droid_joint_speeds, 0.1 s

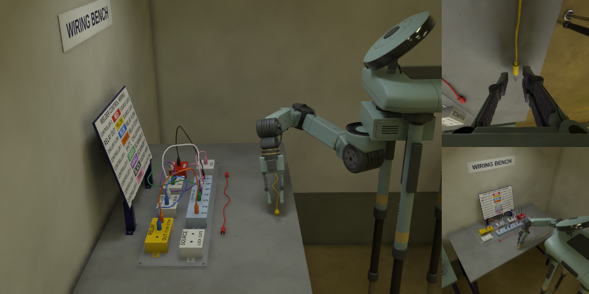R joints 63 96 -72 131 -61 81 163, 544 112 57, -9 37 -93, -99 2 10, 28. Torso joints 597. Base. Camera 634 1673 877, 6 -93 -37, -100 -5 -3

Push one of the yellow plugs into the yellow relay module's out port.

[-0.03, -0.02, -0.25, 0.15, -0.25, -0.15, 0.08, 0.77, -0.001, 0.000, 0.000, 0.00]
